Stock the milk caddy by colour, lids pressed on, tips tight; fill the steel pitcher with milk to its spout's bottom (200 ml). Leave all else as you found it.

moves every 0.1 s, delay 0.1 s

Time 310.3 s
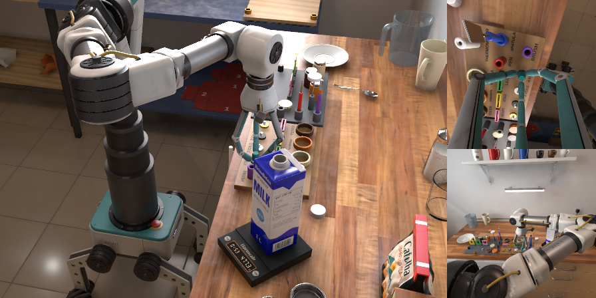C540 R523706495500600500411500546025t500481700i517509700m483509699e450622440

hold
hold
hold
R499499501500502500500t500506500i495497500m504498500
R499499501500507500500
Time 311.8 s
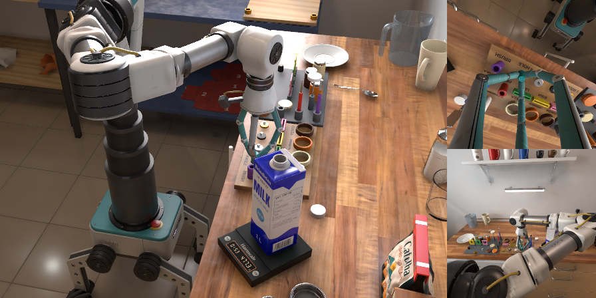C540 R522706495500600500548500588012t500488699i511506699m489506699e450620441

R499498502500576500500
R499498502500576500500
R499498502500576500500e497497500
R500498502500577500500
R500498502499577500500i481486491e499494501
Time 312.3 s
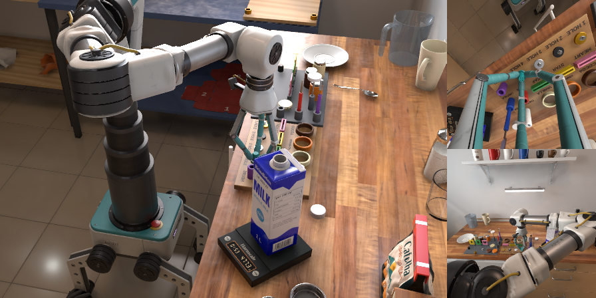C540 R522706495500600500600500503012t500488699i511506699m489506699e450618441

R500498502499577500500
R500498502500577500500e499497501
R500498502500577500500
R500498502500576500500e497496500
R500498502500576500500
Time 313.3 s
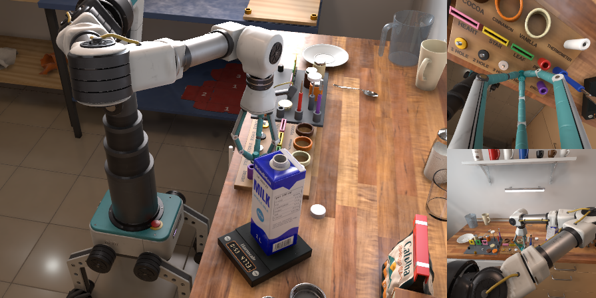C540 R522706495499600500470500405012t500488699i512506699m490507699e451614442

hold
hold
hold
Ri480487491m518486492
R499498501500499500500t500509497i490493496m509493496
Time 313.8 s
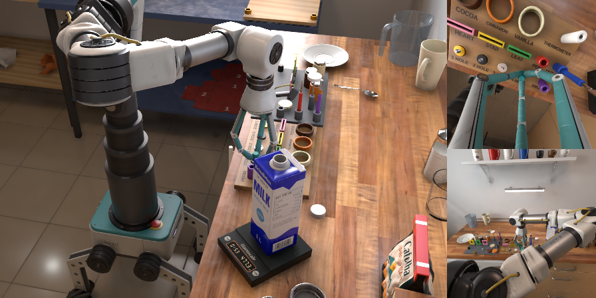C540 R522706495500600500466500406012t500488699i512506699m489507699e450615442

R499497501500497500500t500501500i500500501m501500500
R499497502500495500500t500499500i501500500m499501500
R499497502500493499500t500499500i501501500m499501500
R499498501500484500500t500498499i502500499m499501499
R499499501500469500500t500497499i502501499m498501499e497503498
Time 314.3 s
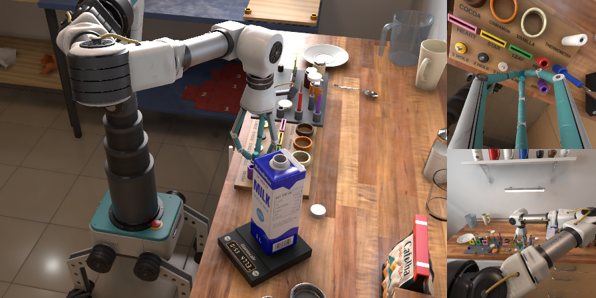C540 R523706495500600500474500404017t500486699i514507700m487509699e450615442

R499500501500453500500t500497500i503501500m497501500
R499500501500440500500t500497500i502502500m498501500
R499500501500433500500t500498501m499500501e498505498
R499499501500429500500
R500499502500427500500m499500500
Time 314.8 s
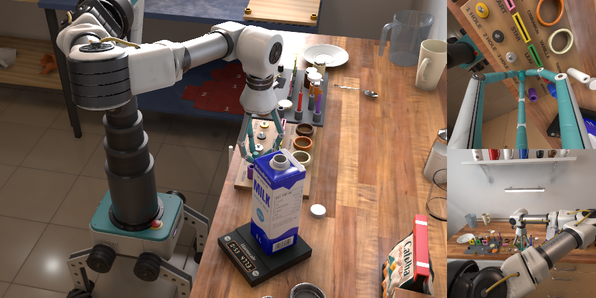C540 R522706495500600500548500413024t500481700i516509699m485509699e450616442

R500498502500427500500m499500500e499506498
R499499501500427500500
R499499501500427500500e498505498
R499499501500427500500
R499499501500427500500e498504498
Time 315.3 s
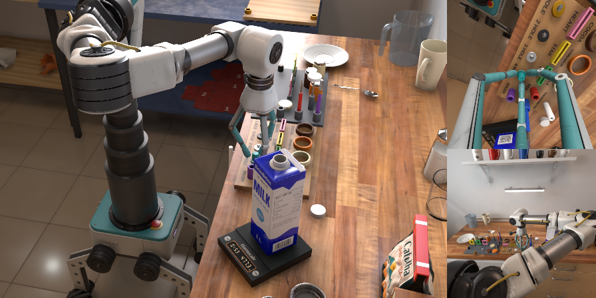C540 R523706495500600500600500494024t500481700i516509699m484509699e450618441

R499499501500427500500
R499499501500427500500
R499499502500427500500e498505498
R499499501500427500500
R500498501500427500500
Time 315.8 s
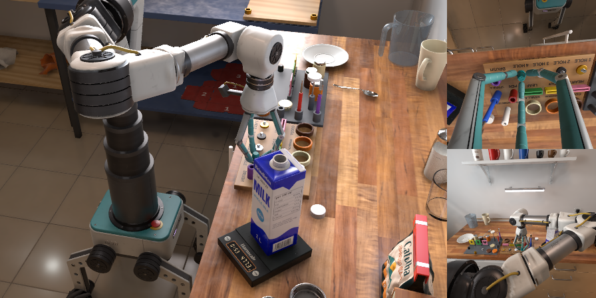C540 R522706495500600500559500581024t500481700i516509699m484509699e450620441

R499498501500427500500e498505498
R500498501500427499500
R499499502500427499500e496502498
R499499502500427500500
R499499502500427500500
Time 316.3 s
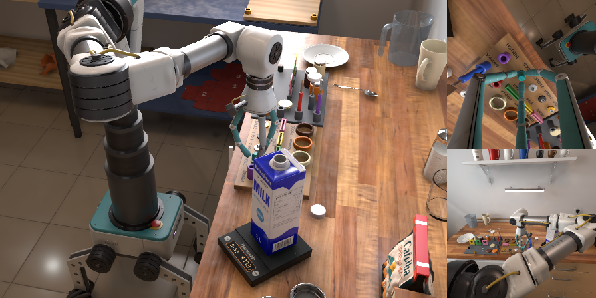C540 R522706495500600500464500593024t500481700i516509699m484509699e450621440

R500499501500439500500
R500499501500460500500
hold
hold
hold
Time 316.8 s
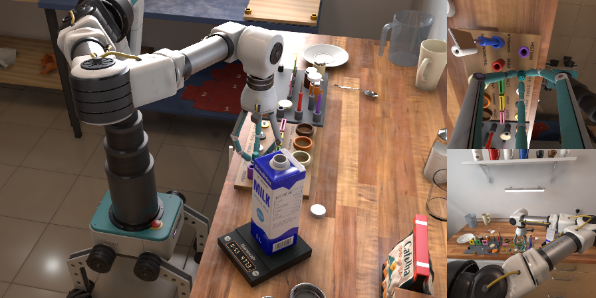C540 R523706495500600500421499561024t500481700i516509699m484509699e450622440

hold
R499498501500502499500t500503500i498499500m502499500
R499498501500507499500t500506500i496498500m504498500
R499498501500525500500i496498500e498499500
R499499502500546500500t500506500i496498500m504498500
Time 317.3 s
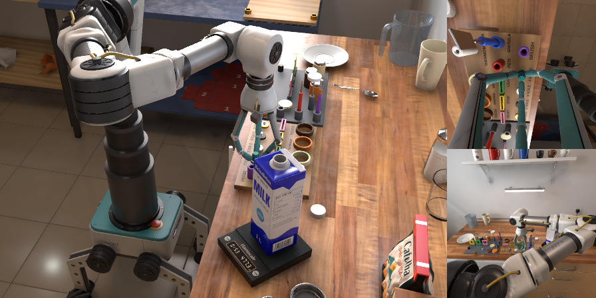C540 R523706495500600500426500567017t500486700i514507699m487508699e450622440

R499499502500564500500t500501500i495498500m504498500e500495502
R499499502500573500500i499500500m504497500
R498499502500577500500t500505498i496499498m502498499
R499499501500578500500t500512496i489495496m510494496e498498500
R499499501500579500500t500519493i481490492m517490492
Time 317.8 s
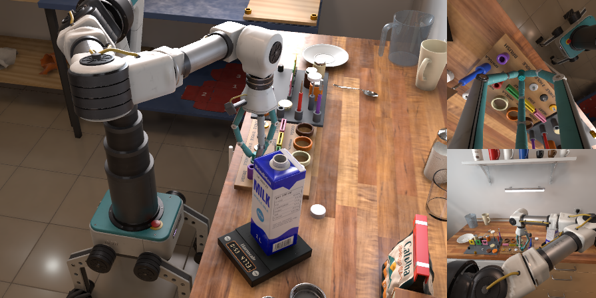C540 R523706495500600500511500599014t500487700i512507699m489507699e450621440

R499499502500579500500t500520493i479488491m520488491e499495501
R499499502500580500500i480487491m519487491
R499498502500579500500t500518493
R499498502500579500500e499497501
R499498502500577500500
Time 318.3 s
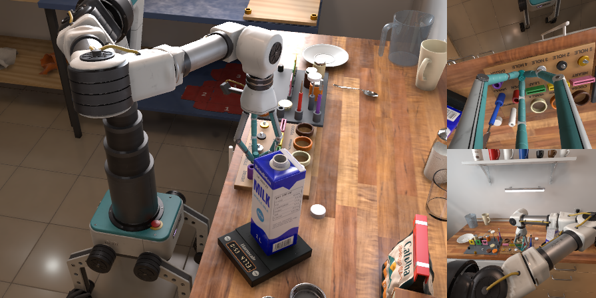C540 R522706495500600500593500537012t500488699i511506699m490507699e450619441

R500498502500567500500
R500498502500554500500e497499499
R500498502500544500500
R500498502500539500500
R500498502500537500500e498498500
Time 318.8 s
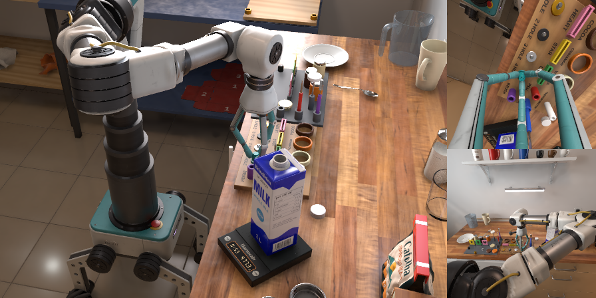C540 R522706495499600500592500462012t500488699i512506699m490507699e450618441

R500498502500536499500t500518494m518486491
R500498502500536499500
R500498502500536499500
R500498502500537500500m517484491e498498500
R500498502500535500500
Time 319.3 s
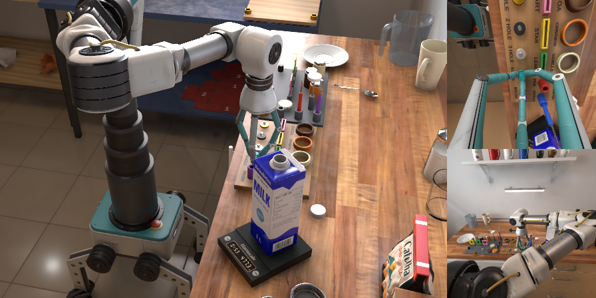C540 R522706495500600500563500422012t500488699i513504699m491508699e450617441

R501498502500529500500i478491491m515483491
R501498502500522500500i477493491m514481491
R501498502500516500500
R501498502500514499500m513479492
R499499501500498500500i476495491m513478491
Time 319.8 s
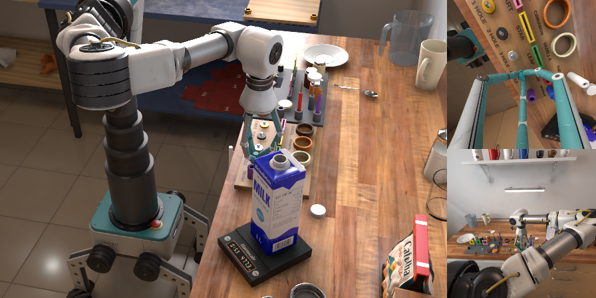C540 R522706495499600500536501407012t500488699i513503699m492509699e450616442

hold
Rm512477491
hold
hold
R499498502500494500500t500512496i483496495m511487495
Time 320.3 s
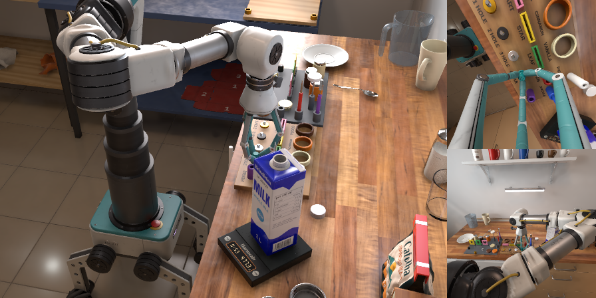C540 R522706495499600501541501409012t500488699i513504699m491508699e450617441

R499498502500490500500t500504499i495499499m503495499
R499498501500490500500t500499500i501500500m499500500
Rt500498500i501500500m499500500
Ri501500499m499500499
Rt500498499i501501499m498501499
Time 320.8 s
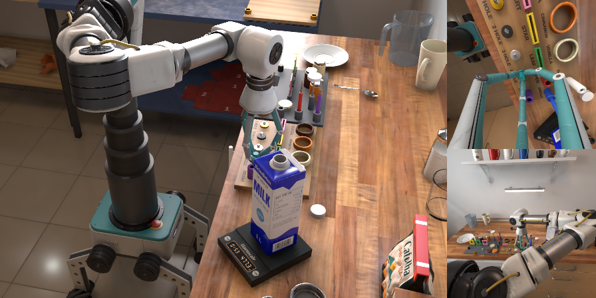C540 R522706495499600501550501413017t500486700i515505700m489510699e450617441

Rt500495500i504503500m495502500
Rt500495500i503504500m495501500
Ri501503501m496500501
R500492503500498500500
R500482506500496500500i499501500m498499500
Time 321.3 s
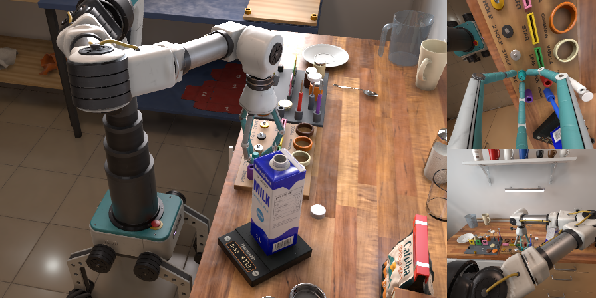C540 R522706495499600501550501413026t500481699i518509700m484511699e450617441

R503473518500484499500m499499500e506485507
R505469534500469499500
R508473549500454500500
R509481558500445500500
R509490561500441500500e542485526
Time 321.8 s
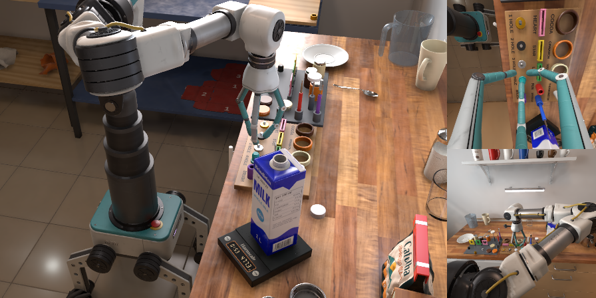C540 R525696507500600500581500442026t500481699i517510699m483510699e458609447

R509496562500440500500e543489527
R509499562500440500500e544492529
R510501562500440500500e545497531
R510503562501440500500e544499533
R510503563501440500500
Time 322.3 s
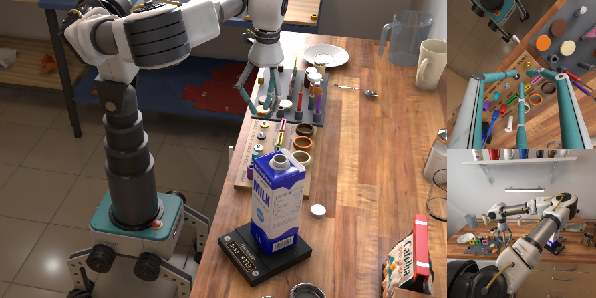C540 R529696531499600499598501520026t500481699i517510699m483510699e477605459

R510503563501439500500
R509503563500439500500
R509504562500439500500e540509540
R509505562501440500500e538511542
R509507562501441500500e536512544
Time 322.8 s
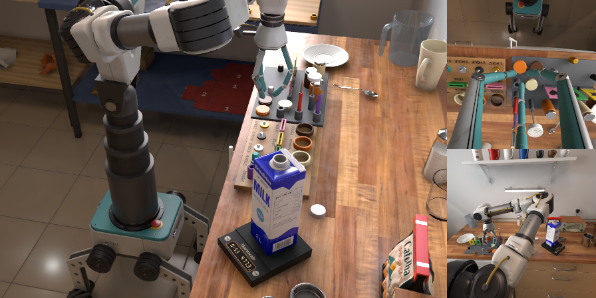C540 R534698556499600499551501586026t500481699i517510699m483510699e495608476

R509509560501442500500e534516543
R508513550501451499500
R505516536500464499500
R502515521500479499500
hold
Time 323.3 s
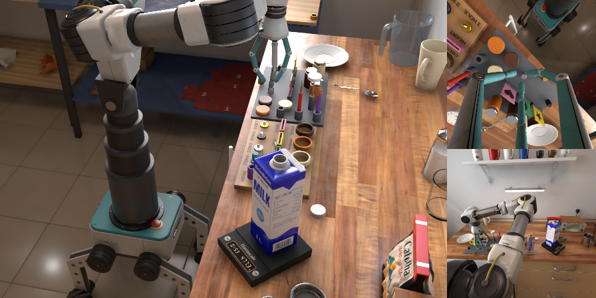C540 R538703574500600499491501600026t500481699i517510699m483510699e506613490

hold
R499500502
hold
hold
hold
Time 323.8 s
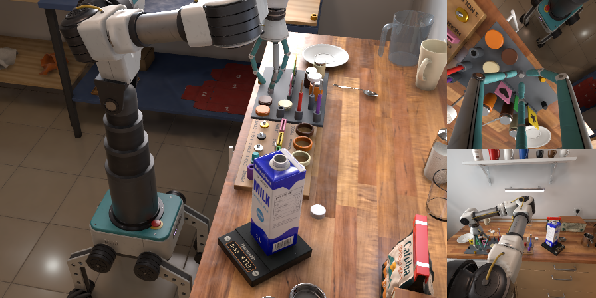C540 R538704574500600499488501599026t500481699i517510699m483510699e507614490

hold
R500505501
R501511502
R501516502
R501517502
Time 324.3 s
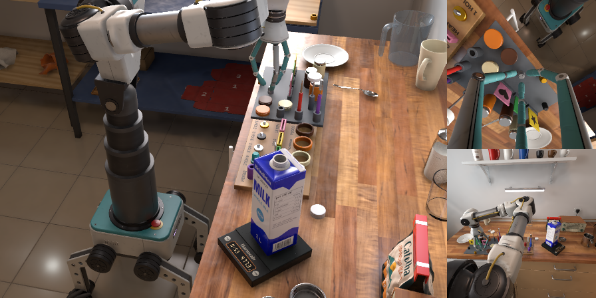C540 R538707575500600499488501599026t500481699i517510699m483510699e507616491

R501512501
R500506501500500500500
hold
hold
hold
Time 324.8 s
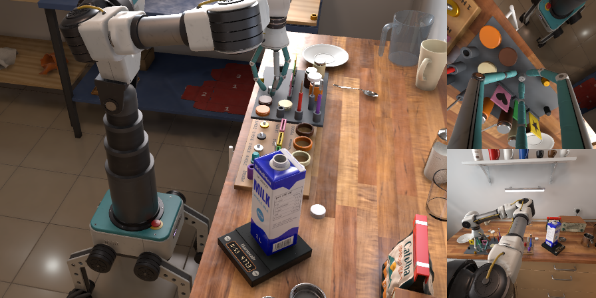C540 R539710575500600499488501599026t500481699i517510699m483510699e508618491

hold
Rt500502500i498499500m502499500
Rt500505500i496498500m504498500
Ri496498500m504498500
Rt500505500i496498500m504498500
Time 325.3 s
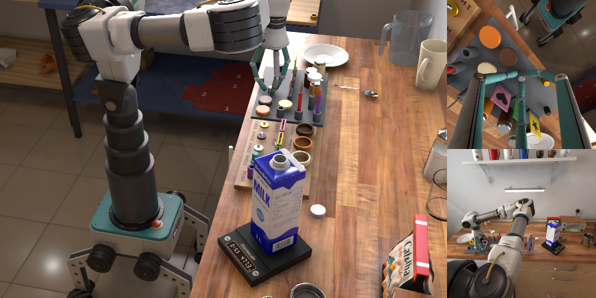C540 R539710575500600500488501599019t500485699i514508699m486508699e508618491

Rt500505500i496498500m504498500
Rt500505500i496498500m504497500
Rt500502499i497498499m503498499
Rt500506497i491494496m509494496
Rt500510496i486491494m514491494
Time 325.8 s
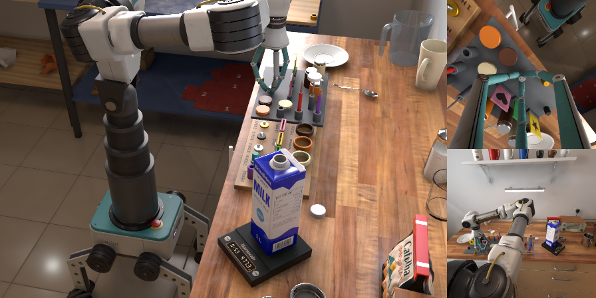C540 R539710575500600499488501599014t500487699i512507700m488507700e508618491

Rt500511496i485491494m515492494
Ri486492494
hold
hold
R498491496500495500500
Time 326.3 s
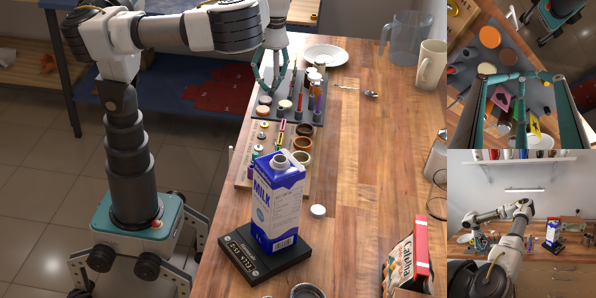C540 R539710575500600499488501599013t500488699i511507699m488507699e508618491

R497484488500488500500
R494479472500473500500e483494470
R491479456500460500500e475498456
R490482443500449500500e468500448
R489485437500444501500
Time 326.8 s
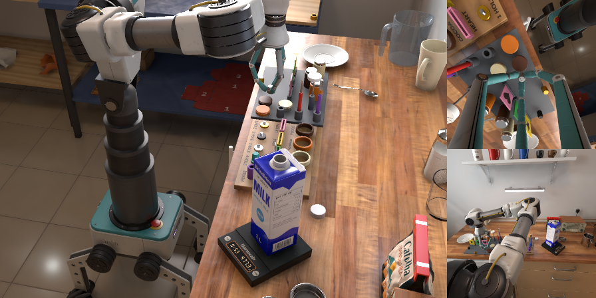C540 R536704563501600500453500588013t500488699i511507699m488507699e501616479

R488489435500441501500
R487492435499440501500
R487493435499439500500e454513448
R488493436499439500500e453512453
R488493436499440500500e450513455
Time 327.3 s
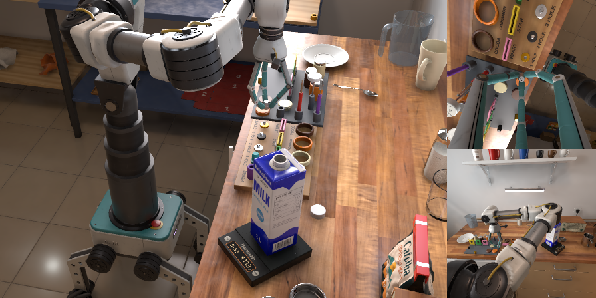C540 R531700536500600500403500526013t500488699i511507699m488507699e484621458

R487495436499440500500e450515460
R488497436499441500500e449517463
R488501440499444500500e450518467
R491506452499455500500e461516476
R493511468500469500500m514491494
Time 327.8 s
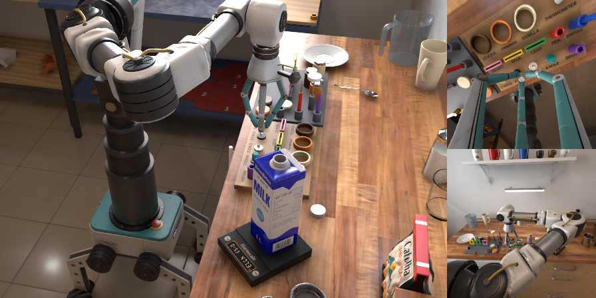C540 R527700512500600500413500451013t500488699i511507699m488507699e464627444

R496510483499482500500
hold
hold
hold
hold
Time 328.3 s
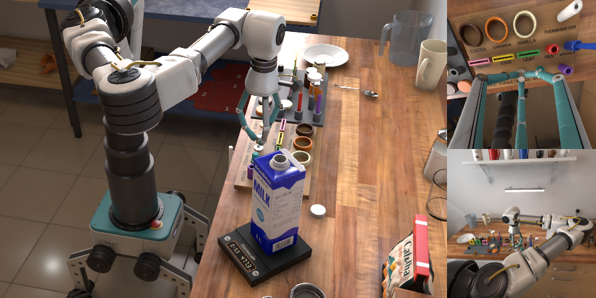C540 R526703507500600500421500438013t500488699i511507699m488507699e461629443

hold
hold
R499500502
R498502502
R498505501
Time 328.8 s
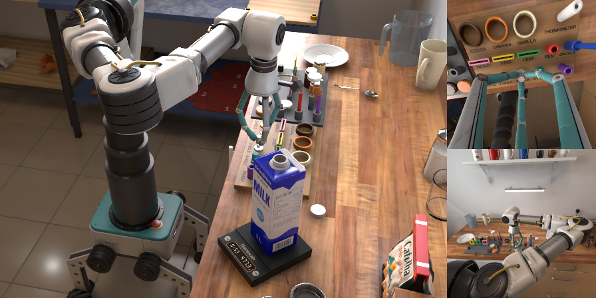C540 R526703507500600499421500438013t500488699i511507699m488507699e461629443

R498506501
R499507501
R499507501
R499507501
R499506501501500500500
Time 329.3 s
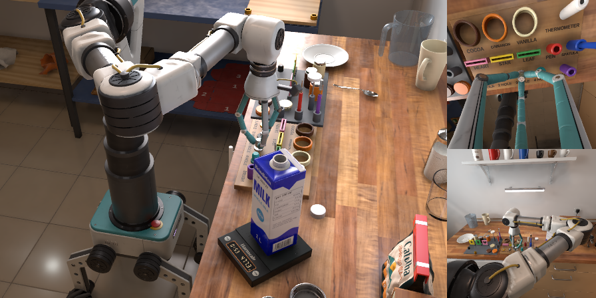C540 R525706507500600499421500438013t500488699i511506699m488507699e461631442

R499505501
R499498501500500500500
R499498501
hold
hold
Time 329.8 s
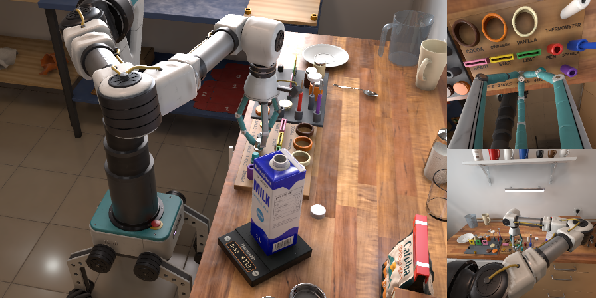C540 R525706507500600500421500438013t500488699i511506699m488507699e461631442

hold
hold
R499499501500524500500
R499499501500548500500
R499499501500568500500e498498499
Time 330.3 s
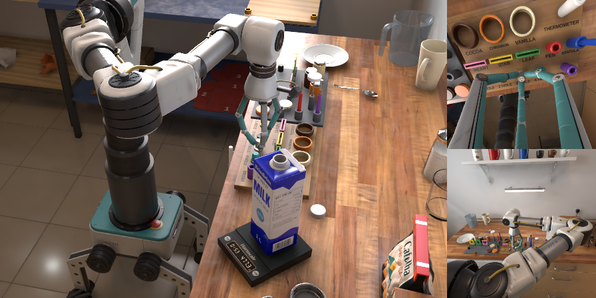C540 R525706507500600500411500454013t500488699i511506699m489507699e461631442

R499499501500575500500
R499499501500577500500
R498499502500578500500e498497499
R498499502500578500500
R498499502500579500500
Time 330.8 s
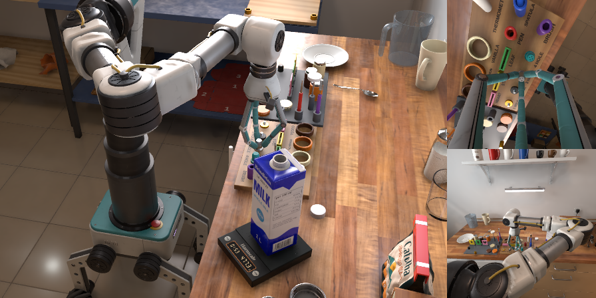C540 R525706507500600500416500554013t500487699i511506699m489506699e461630442

R499499502500579500500e497496500
R499499502500579500500
R499499502500578500500
R499499502500578500500e498497500
R499499502500578500500
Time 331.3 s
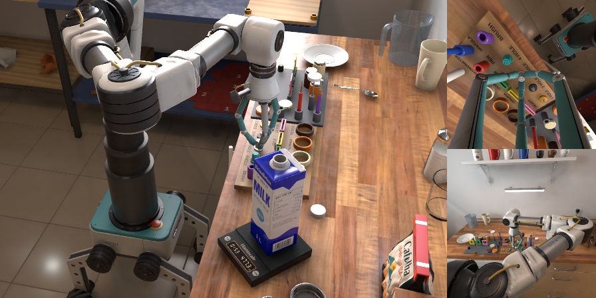C540 R525706507500600500507500600013t500487699i511506699m489506699e461628442

R499499502500579500500
R499499502500579500500e497498499
R499498502500578500500
R499498502500578500500
R499499502500578500500e498497500
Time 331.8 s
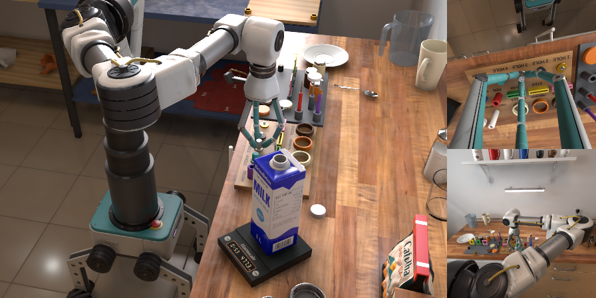C540 R525706507500600500591500541013t500487699i511506699m488507699e461627443

R499499502500579500500
R500499502500579500500
R500498502500579500500e498496500
R500498502500578500500
R500498502500578500500
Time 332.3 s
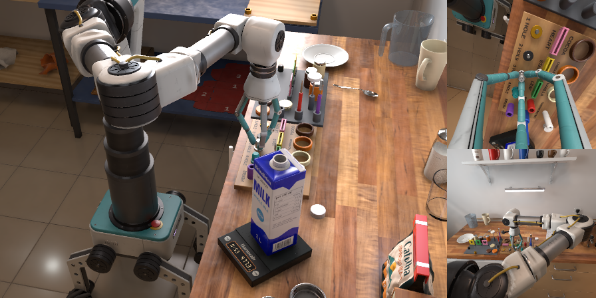C540 R525706507500600500580500439013t500488699i511506699m488507699e461625443

R499499501500578500500e496496499
R499498501500579500500
R499498501499575500500
R499499501499555500500
hold
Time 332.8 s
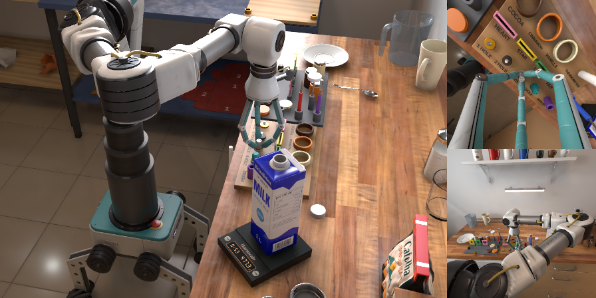C540 R525706507499600500491500400013t500488699i511506699m489507699e461624443

R499498501500513499500
hold
hold
hold
hold
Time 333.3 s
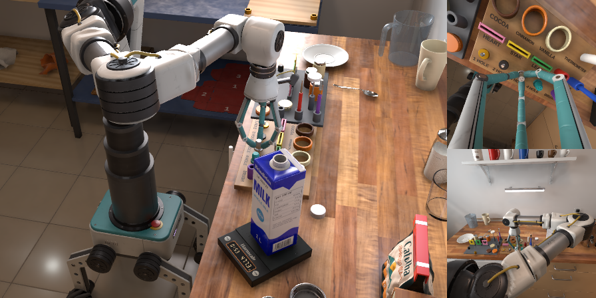C540 R525706507500600500479500402013t500488699i511506699m489507699e460624443

R499498502500498500500t500505498i493496497m507495497
R499498502500496500500t500499500i500500501m501500500
R500498502500494500500i501500500m499500500
R500498501500490500500t500498500i501501500m499501500
R499499501500476500500t500498500i501501499m498501500
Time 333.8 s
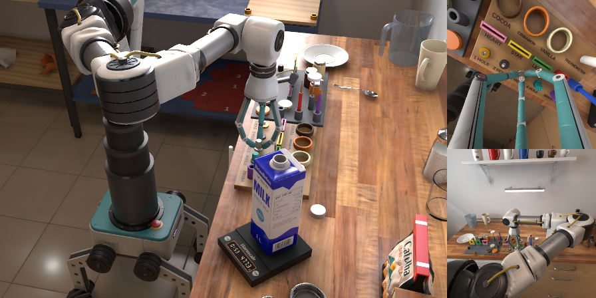C540 R525706507500600500485500401017t500486699i513507699m487508700e460624443

R499499501500459500500t500497500i502501500m498501500e498502499
R499500501500443500500i502501500
R499499501500433500500t500498500i502501500
R499499502500427500500m499501500e499504499
R499499501500425500500t500499500i501501500
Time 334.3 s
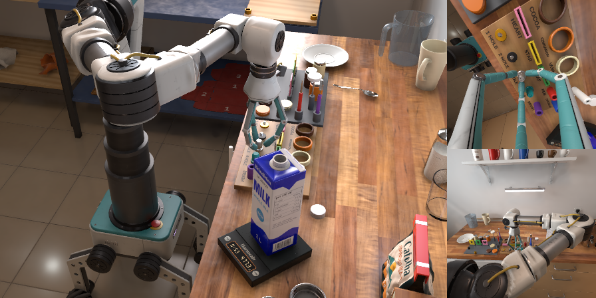C540 R525706507500600500555500416023t500482699i516509699m485509700e460625443

R499499501500424500500
R499499501500424500500t500499501m499500500e499504499
R499499501500424500500
R499498501500424499500
R499499502500424499500e497505498
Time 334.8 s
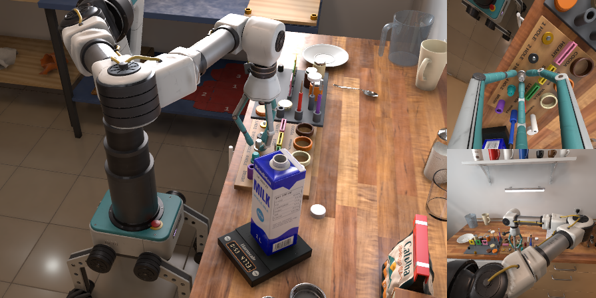C540 R525706507500600500600500505025t500481700i516509699m484510700e461627443

R499499501500424500500
R499499501500423500500
R500498501500423500500e500503500
R499499501500424500500
R499498501500424500500
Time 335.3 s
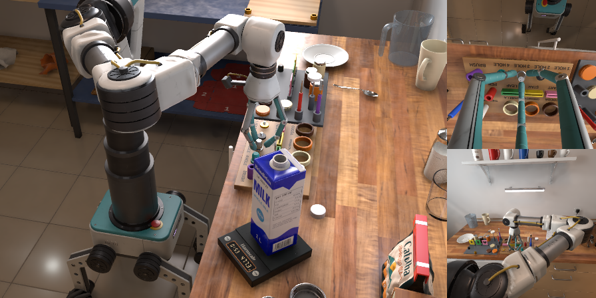C540 R525706507500600501546500589025t500481700i516509699m484510700e461628443

R499499502500424500500e499504499
R499499501500424499500
R500499502500424499500
R499499501500424499500e498503499
R499499501500423500500
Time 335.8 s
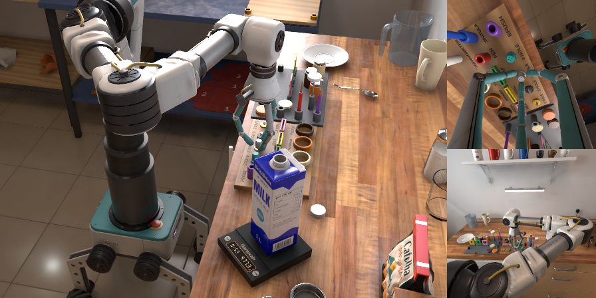C540 R525706507500600500447500585025t500481700i516509699m484510700e461630442

R499499501500427500500
R499498502500447500500
R499499501500470500500
hold
hold
